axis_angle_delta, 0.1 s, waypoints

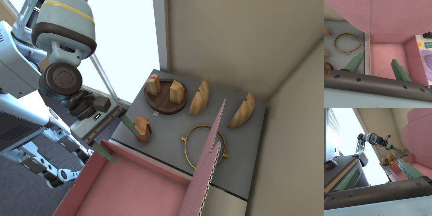R 395 -97 1323, -25 97 -7, 95 23 -21, 110. L 438 390 1166, 63 16 -76, 26 -96 2, 80. Base. Camera 629 412 1596, -44 25 -86, 58 81 -6

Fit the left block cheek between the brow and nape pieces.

right position: 0.1 0.0 0.0; rotation: 0.70 0.61 -0.37 0.2
left position: -3.3 15.9 -2.0; rotation: -0.12 0.23 0.97 31.3
base: 0.0 -0.1 0.0
